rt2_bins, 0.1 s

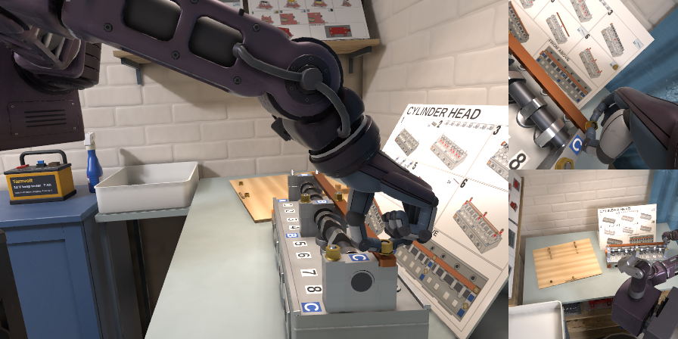R 159 -657 131, 0 0 -100, 77 -64 0, 3, tips 14 28 90, 16 49 92, 6 37 59, -8 34 53, -18 33 48. Base. Camera -168 -767 294, 73 65 -21, 65 -76 -5

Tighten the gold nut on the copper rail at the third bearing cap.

0 128 128 128 128 128 128 244 128 125 129 127 132 129 128 128 128 128 128 128 128 128 128 128 128 128
